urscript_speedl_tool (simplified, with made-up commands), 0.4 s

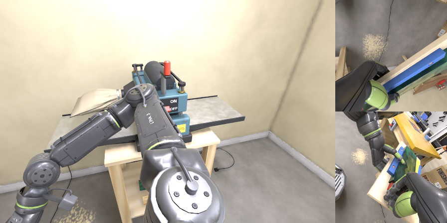R -323 504 160, -1 100 0, -43 0 -90, 0, tips 13 43 121, 24 48 125, 4 50 126, -10 41 60, -22 40 54. L -379 507 30, -90 -12 43, 12 -99 -4, 30, tips 15 -27 124, 22 -72 126, 4 -73 126, -13 -73 122, -28 -71 109. Base. Head -80 30. Camera 1435, 0 50 86, 100 0 0

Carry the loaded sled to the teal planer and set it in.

right: speedl(in_tool([0.001, 0.001, 0.000, 0.00, 0.00, 0.00]), a=5)
right: rq_move(255)
right: set_thumb([0.000, 0.000, 0.000])
right: set_index([0.000, 0.000, 0.000])
right: set_middle([0.000, 0.000, 0.000])
right: set_ring([0.000, 0.000, 0.000])
right: set_little([0.000, 0.000, 0.000])
left: speedl(in_tool([0.001, 0.000, 0.000, 0.00, 0.00, 0.00]), a=5)
left: rq_move(214)
left: set_thumb([0.000, 0.000, 0.000])
left: set_index([0.000, 0.000, 0.000])
left: set_middle([0.000, 0.000, 0.000])
left: set_ring([0.000, 0.000, 0.000])
left: set_little([0.000, 0.000, 0.000])
set_base([-0.299, -0.024, 0.077])
set_head([0.00, 0.00])
